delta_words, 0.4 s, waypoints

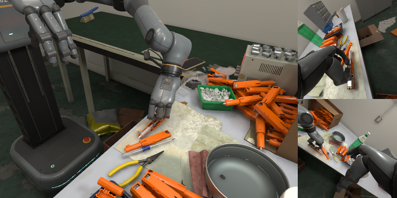R -201 156 403, 0 100 0, 82 0 -58, 96, tips 17 -13 122, 29 106 124, 6 107 125, -18 107 121. L 34 410 488, -4 100 4, 26 -3 97, 1, tips 17 -33 108, 25 -57 109, 6 -45 67, -13 -42 60. Camera 1192, 1 57 82, 100 -2 0

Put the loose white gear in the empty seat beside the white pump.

R away 1 L left 1 down 1 near 2 tipaway 0 close 1t501497499i500504499m500501500r500500500
